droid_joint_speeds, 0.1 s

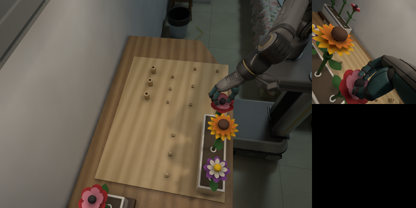R joints -40 25 29 79 -45 57 68, 372 443 260, -1 8 -100, 97 25 1, 25, tips 13 21 105, 20 57 105, 5 58 105. Torso joints 573. Base. Camera 473 859 878, 16 -51 -85, -98 -18 -7

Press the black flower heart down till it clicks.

[-0.16, 0.14, -0.02, -0.35, -0.10, 0.42, -0.19, 0.68, 0.000, 0.000, 0.000, 0.000, 0.000, 0.000, 0.000, 0.000, 0.000, 0.000, 0.000, 0.000, 0.00]
